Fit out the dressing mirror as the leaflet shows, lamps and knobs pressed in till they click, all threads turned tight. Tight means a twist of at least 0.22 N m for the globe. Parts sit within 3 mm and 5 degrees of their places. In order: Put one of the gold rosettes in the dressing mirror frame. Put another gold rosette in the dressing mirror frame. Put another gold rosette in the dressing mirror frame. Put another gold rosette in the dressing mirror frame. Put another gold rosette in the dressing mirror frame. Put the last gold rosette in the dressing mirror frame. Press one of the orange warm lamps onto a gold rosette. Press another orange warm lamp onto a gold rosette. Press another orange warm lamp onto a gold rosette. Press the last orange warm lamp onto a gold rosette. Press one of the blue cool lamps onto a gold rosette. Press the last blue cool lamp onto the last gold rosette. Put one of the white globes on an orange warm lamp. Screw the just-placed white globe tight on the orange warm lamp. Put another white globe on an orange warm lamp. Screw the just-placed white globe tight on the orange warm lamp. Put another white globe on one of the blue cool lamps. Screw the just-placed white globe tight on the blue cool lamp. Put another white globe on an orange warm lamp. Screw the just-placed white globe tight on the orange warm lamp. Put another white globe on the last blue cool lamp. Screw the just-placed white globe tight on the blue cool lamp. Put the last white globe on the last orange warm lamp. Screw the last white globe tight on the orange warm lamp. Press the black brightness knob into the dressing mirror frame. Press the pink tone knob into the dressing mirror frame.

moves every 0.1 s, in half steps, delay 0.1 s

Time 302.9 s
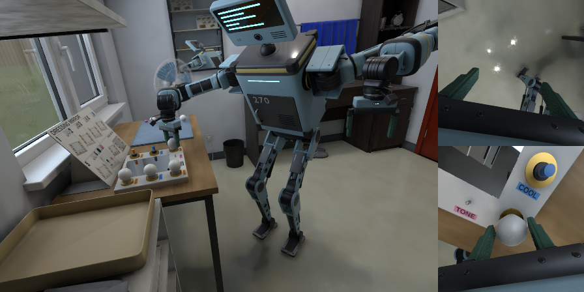C523 R435599514500600500414500550058e441549591 L621574433500600500406500533110e686501471

R500500500500394500500
R500500500500394500500
R500500500500394500500
R500500500500394500500
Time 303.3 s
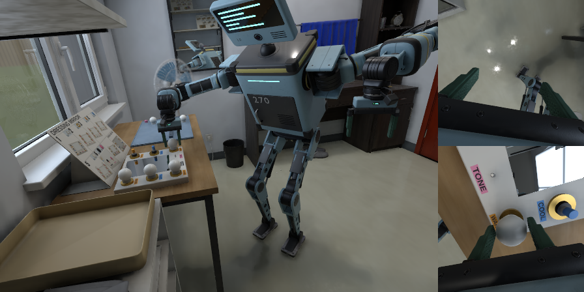C523 R435599514500600500403500475058e441548591 L621574433500600500406500533110e686501471

R500500500500394500500
R500500500500394500500e498488499
R500500500502394501500
R500500500502394501500
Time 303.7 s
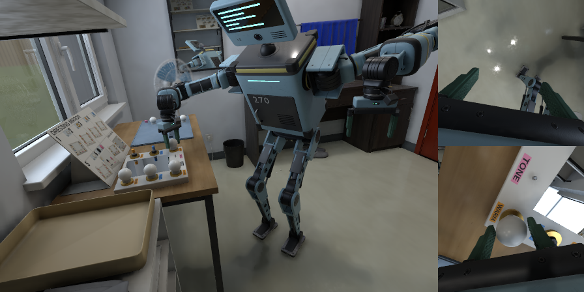C523 R435599515500600500459500409058e440546591 L621574433500600500406500533110e686500471

R500500500500398500500
R500500500500418500500
R500500500500442500486
R500500500500488500500
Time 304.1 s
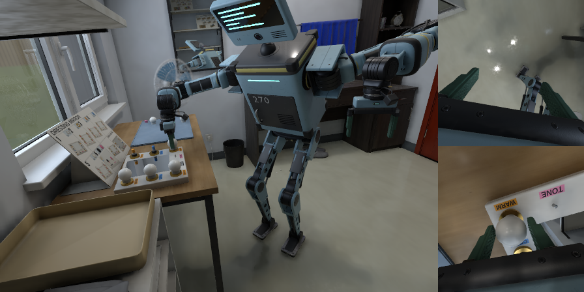C523 R435599515500600500519500402058e440546592 L621574433500600500406500533110e686501471

R500500500500534500500
R500500500500572500500
R500500500500596500500
R500500500500604500500e500500500
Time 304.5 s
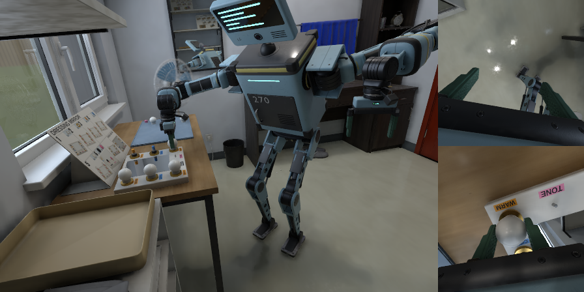C523 R435599514500600500494500400048e440547591 L621574433500600500406500533110e686501471

R500500500498606499500
R500500500498608499500
R500500500500606500500
R500500500500606500500
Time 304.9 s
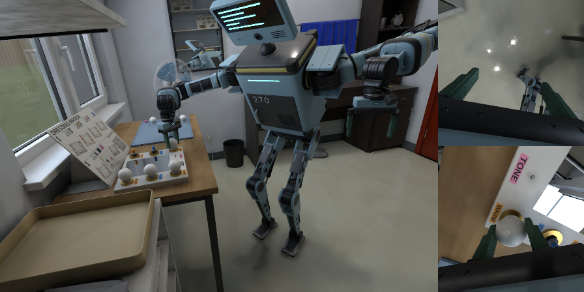C523 R435599514500600500431500427048e440547591 L621574432500600500406500533110e686501471

R499500502500606500500
R501500503500606500500e501502503
R501500503500606500500
R502500501500606500500
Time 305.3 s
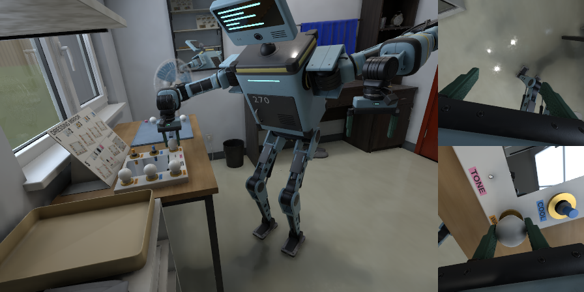C523 R435599514500600500400500497048e441549591 L621574432500600500406500533110e686501471

R502500501500606500500
R502500501500606500500
R502500501500606500500e500502500
R502500501500606500500
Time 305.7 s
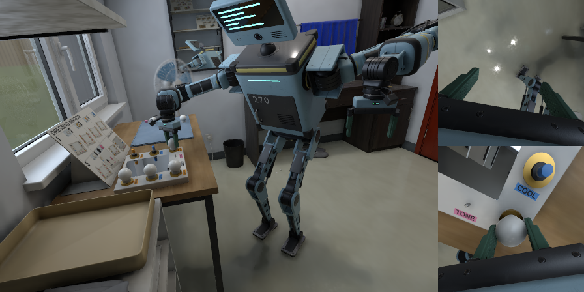C523 R435599514500600500427500569048e441551591 L621574433500600500406500533110e686501471

R502500501500606500500
R502500501500606500500
R502500501500606500500
R503500499500606500500
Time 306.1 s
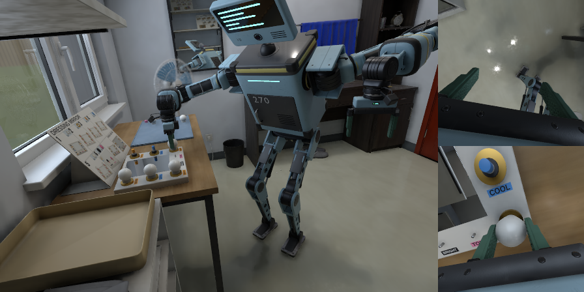C523 R434599514500600500498500600048e441552591 L621574433500600500406500533110e686501471

R503500499498602499500
R503500499498584499500e500500500
R503500499500562500500
R503500499500534500500
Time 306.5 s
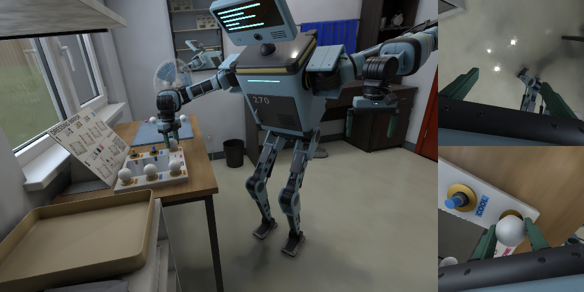C523 R435599515500600500564500577048e442553591 L621574433500600500406500533110e686501471

hold
hold
R499500502500514500500
R499500502500528500500
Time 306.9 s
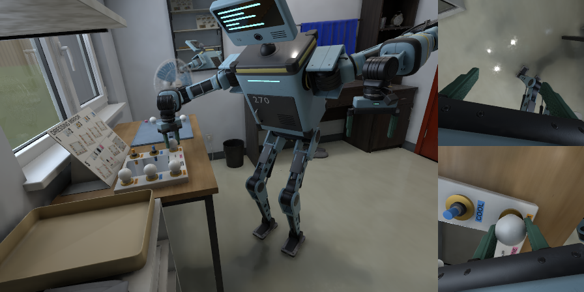C523 R435599514500600500575500566048e442553591 L621574432500600500406500533110e686501471

R499500502500534500500
R502500501500532500500
R502500501500522500500
hold
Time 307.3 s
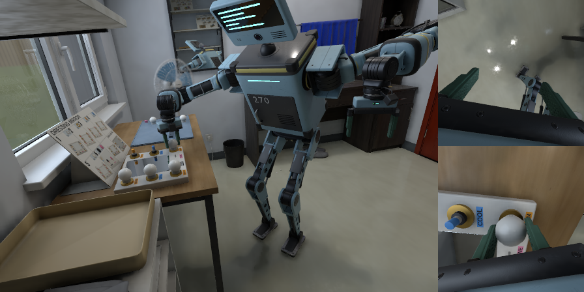C523 R435599514500600500586500551049e442554591 L621574433500600500406500533110e686501471

hold
R500500500500502500515
hold
hold
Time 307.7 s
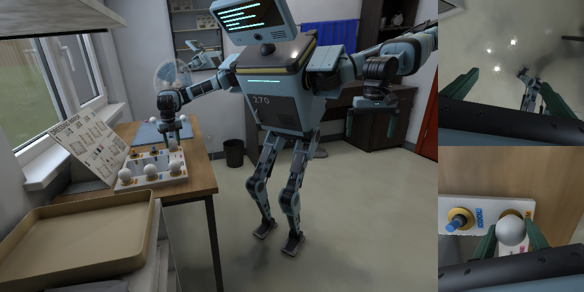C523 R435599514500600500588500548049e442554591 L621574432500600500406500533110e686501471

hold
R500500500
hold
R500496500
R500478500
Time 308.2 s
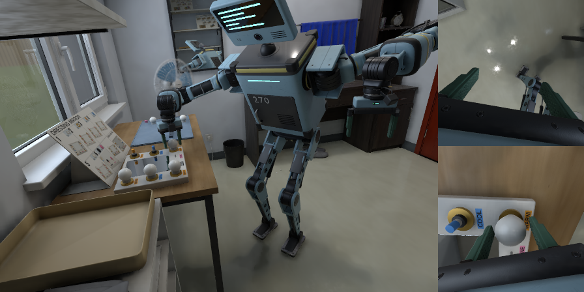C523 R435599514500600500588500547063e442554591 L621574433500600500406500533110e686501471

R499456502
R500430507500496500500
R499410516500490500500
R498410542500482500500e492448533
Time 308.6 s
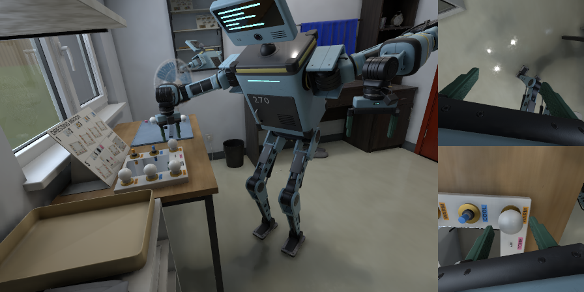C523 R435585516499600500587501550063e441549591 L621574433500600500406500533110e686501471

R496424570500476500500e497442564
R495444591500466500500e509454586
R496460601501458498500
R495474606503456499500
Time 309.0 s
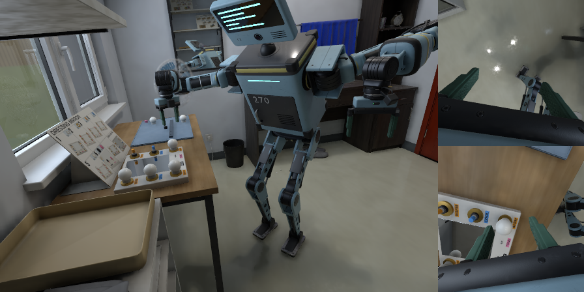C523 R434572534500600499572501569063e442539608 L621574433500600500406500533110e686501471

R494480610503456499500
R495488609503456499500
R495492609500456500500
R496496611501456498500
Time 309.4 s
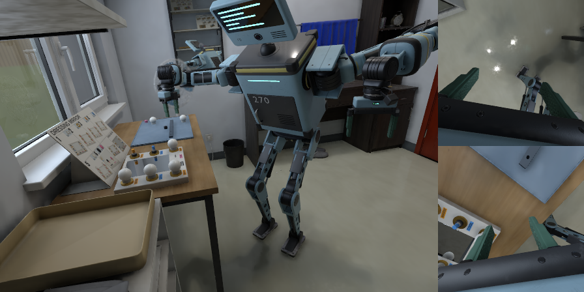C523 R433570555500600500549500587063e448534625 L621574433500600500406500533110e686501471

R494496610503456499500
R494498610503456499500
R496498611501454498500
R496498611500454500500
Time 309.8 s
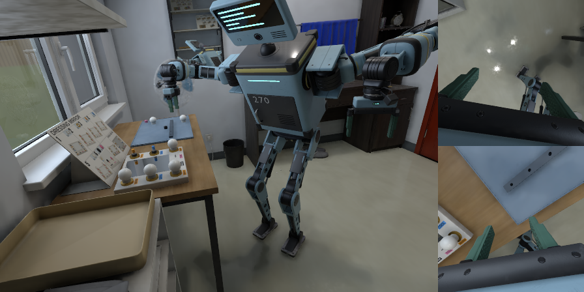C523 R431569579500600500519500598063e463524645 L621574433500600500406500533110e686501471

R495500613500454500500e583466552
R494500610501456498500e577478543
R494498610503456499500e573482536
R494500610503454499500e567484529
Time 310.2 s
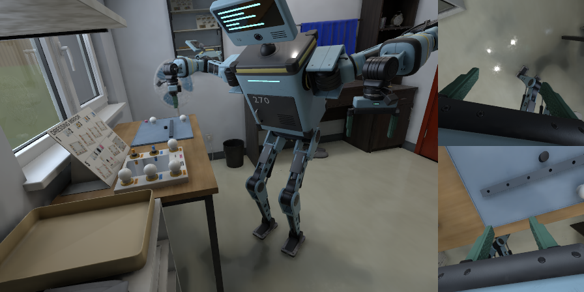C523 R430569603500600499486501599063e481516657 L621574433500600500406500533110e686501471

R495502609501454498500e561492525
R494508610501456498500
R495514609501456498500
R497520607501454498500
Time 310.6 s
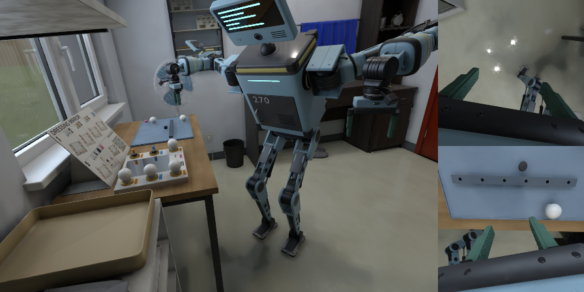C523 R429571626500600499455501589063e494514663 L621574433500600500406500533110e686501471

R495526606502454501500e534510511
R496540601502456501500e525518510
R497554593501458498500e513520506
R498570574501466498500e502522504
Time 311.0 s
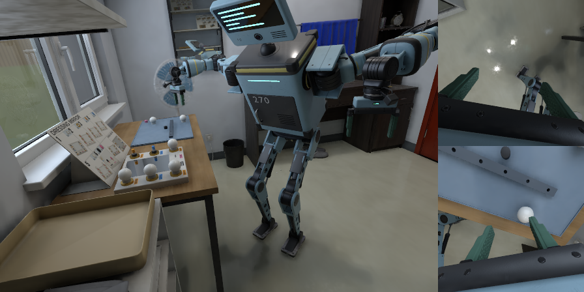C523 R428580651500600499426500567063e502517666 L621574433500600500406500533110e686501471

R497580554500474500500e496520502
R498570530500482500500e494520501
R499550512502490501500
R499526502502494501500
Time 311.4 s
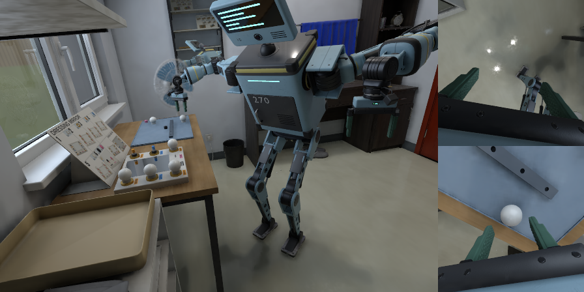C523 R427594659500600499417501556063e501520666 L621574433500600500406500533110e686501471

R500508500
hold
hold
R499514497
R499532497
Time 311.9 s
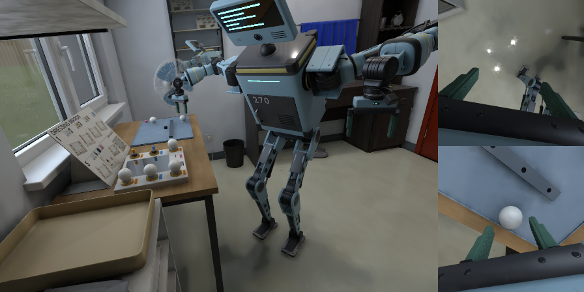C523 R427596659500600500416500555063e501521666 L621574433500600500406500533110e686501471

R498544499
R499546502
R502540501e493516500
R502528501
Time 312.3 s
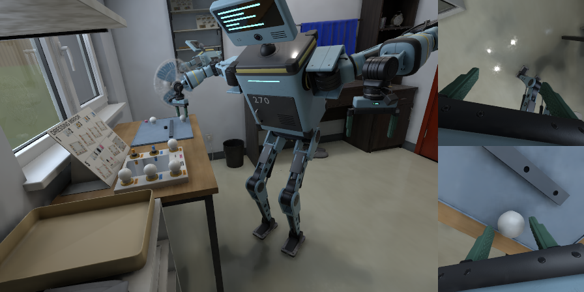C523 R427605658500600500416500555063e499523666 L621574433500600500406500533110e686501471

R500514500
hold
hold
R500500500500500500478
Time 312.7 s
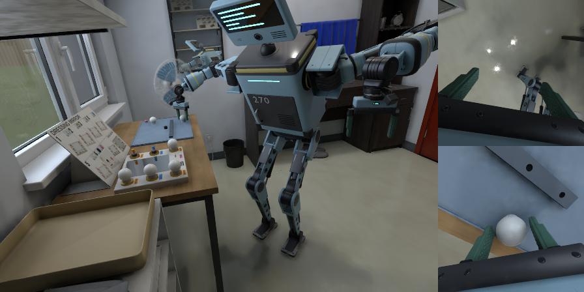C523 R427608658500600500416500555063e498524666 L621574433500600500406500533110e686501471

hold
hold
hold
hold
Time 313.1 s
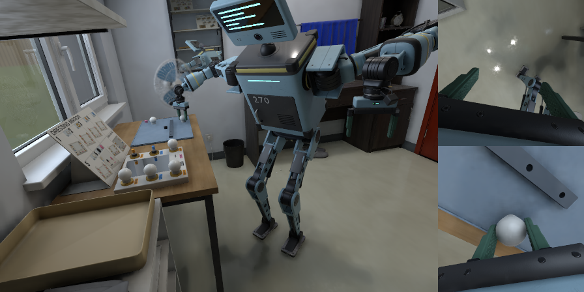C523 R427608658500600500416500555048e498524666 L621574433500600500406500533110e686501471

R500500500500500500493
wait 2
R500478500500496500500
R499454494500492500500
R491432477500486500500e503484499
R482422456499478497500e497488498
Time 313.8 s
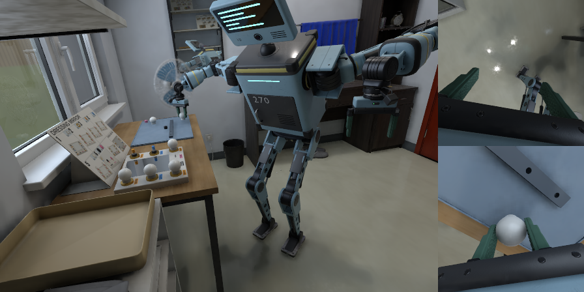C523 R427601658499600500414500551048e499523666 L621574433500600500406500533110e686501471

R474430431499466497500e478490492
R470446414500456500500e466494489
R466464401500452500500e453502484
R467478397498452499500e443506480
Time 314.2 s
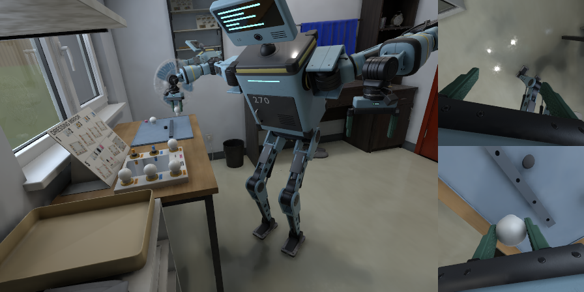C523 R420586639500600500402500522048e493521663 L621574433500600500406500533110e686501471

R468490395499450497500e437512476
R472496393500450500500e437512471
R473500391500450500500e435516467
R476502391498450499500
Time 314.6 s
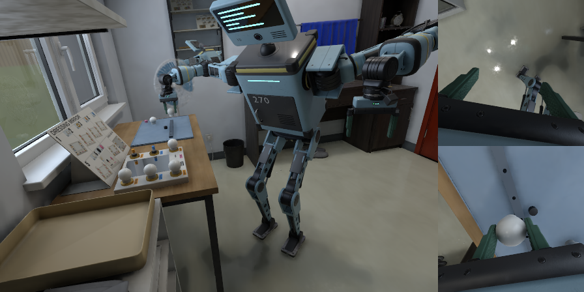C523 R415585619500600500401500489048e483522659 L621574433500600500406500533110e686501471

R476500391497450501500
R481504390500450500500
R484502389500450500500
R484500389500450500500
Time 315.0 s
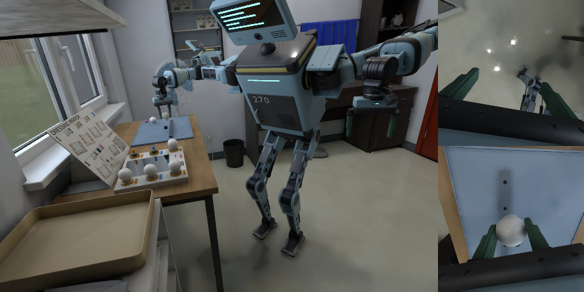C523 R410585592500600500414500449048e465527646 L621574433500600500406500533110e686500471

R486500390500452500500
R488502390498450499500
R493502391498450499500
R495500392500450500500
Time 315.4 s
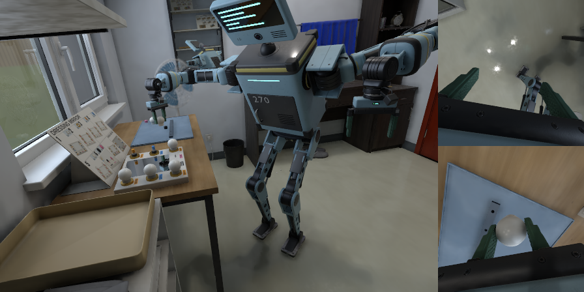C523 R408585572500600500435500424048e455530636 L621574433500600500406500533110e686500471

R497500388500450500500
R498502390500452500500
R501502389499450502500e463506413
R503502390499450502500e468504410
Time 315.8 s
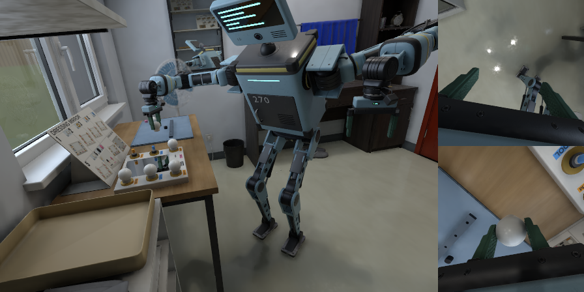C523 R408585545500600500473500404048e443535613 L621574433500600500406500533110e686501471

R506502390500450500500
R508506389498452499500
R509508392498462499500
R512510401500474500500
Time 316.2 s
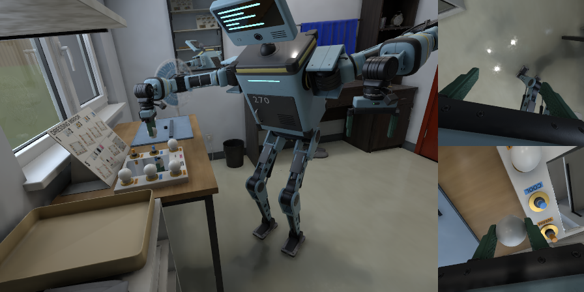C523 R410586521500600500506500400048e439537592 L621574432500600500406500533110e686501471

R511514425499482502500
R507516451499488502500
R503512478500494500500
hold
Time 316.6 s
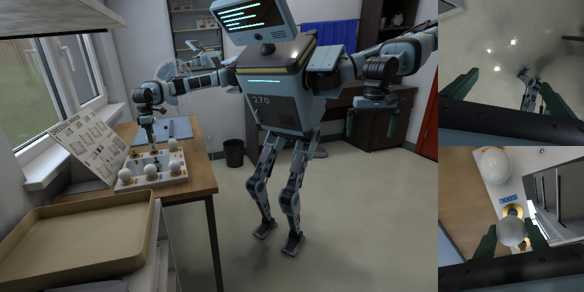C523 R411588510500600500516500401048e439538582 L621574432500600500406500533110e686501471

hold
hold
R502514501
R503528502
R502536501
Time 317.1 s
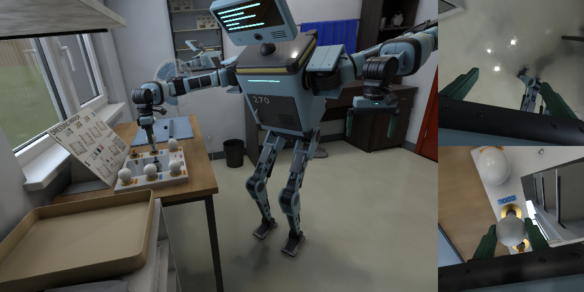C523 R412589509500600500516500401048e439539581 L621574433500600500406500533110e686501471

R500532500
R500526500
R500518500500504500500
R501508498498522499500
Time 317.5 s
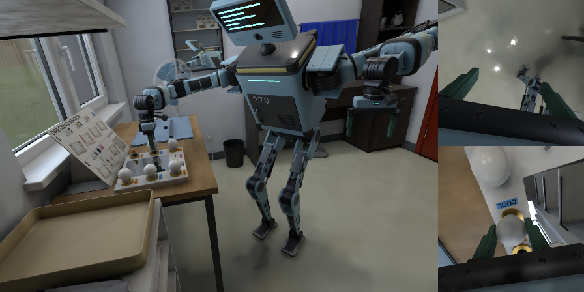C523 R412596510500600500516500401048e439542581 L621574433500600500406500533110e686501471

R500504500498544499500
R500504500500572500504
R502504501500594500500
R502504501500606500500
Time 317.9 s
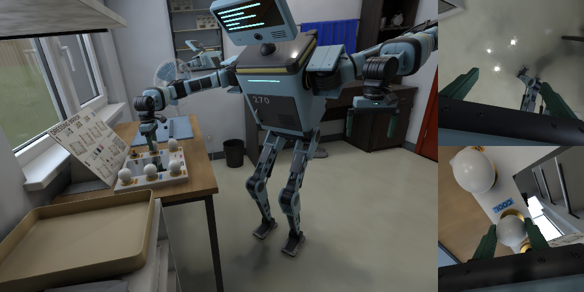C523 R412597509500600500485500401048e439543581 L621574433500600500406500533110e686501471

R501504503500608500500e501502503
R501504503499608502500
R501504503499608502500
R501504503500608500500
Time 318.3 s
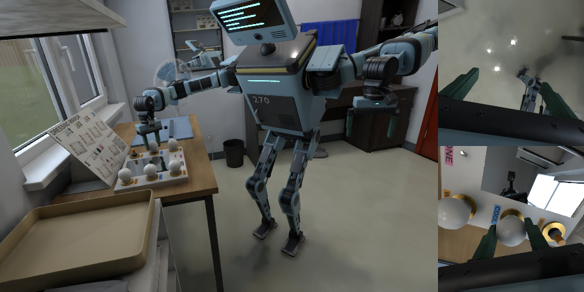C523 R412597509500600500415500448048e440544581 L621574432500600500406500533110e686501471

R502504504500608500500
R502504504500606500500e499500502
R504504505500608500500
R504504505500608500500
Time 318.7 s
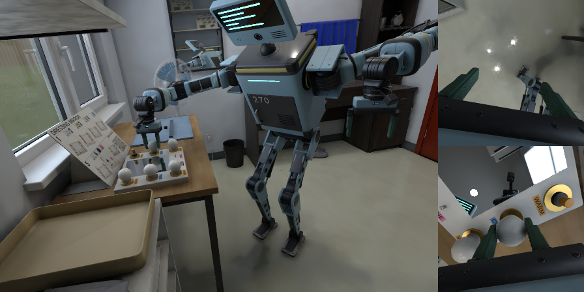C523 R411597509500600499401500514048e440544581 L621574432500600500406500533110e686501471

R504504505501608498500
R505504503501606498500
R505504503501606498500
R505504503501608498500
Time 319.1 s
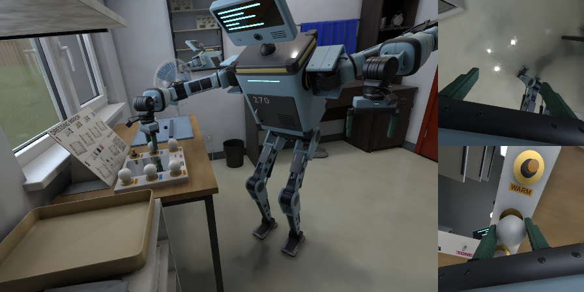C523 R411597509499600499440501580048e440545582 L621574432500600500406500533110e686501471

R506504502501608498500
R506504502501606498500
R506504502501608498500e502504501
R506504502499608497500
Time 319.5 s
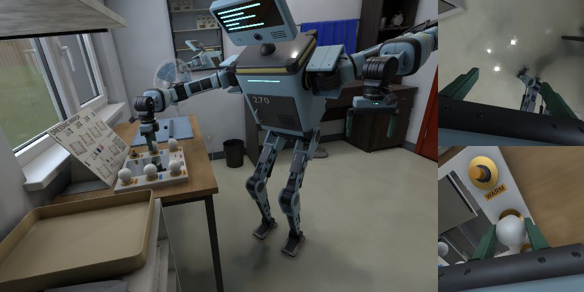C523 R411597509499600499514501599048e440547581 L621574433500600500406500533110e686501471

R506504502499604497500
R504504501501584498500
R504504501501562498500
R506504499501534498500
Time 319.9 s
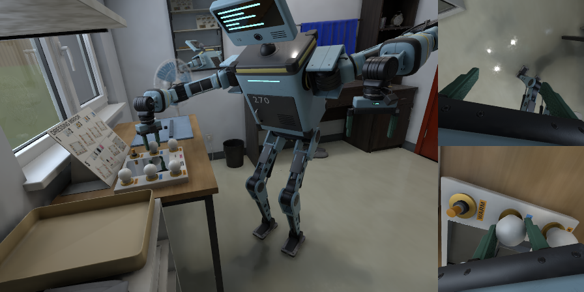C523 R411597510500600500576501565048e440548581 L621574433500600500406500533110e686501471

R506504499501512498500
hold
hold
R500500500500500500500
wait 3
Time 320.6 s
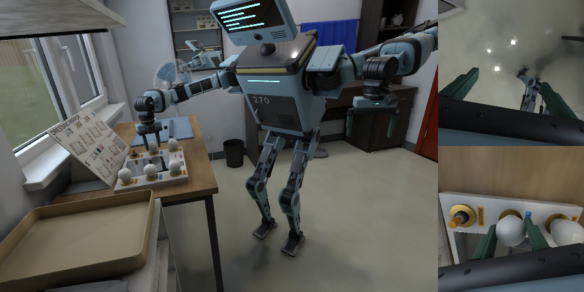C523 R411597510499600500585501552048e441548581 L621574433500600500406500533110e686501471

R503502499501478498510
R504504498501452498500
R503504499500426500500
R502500501500406500500
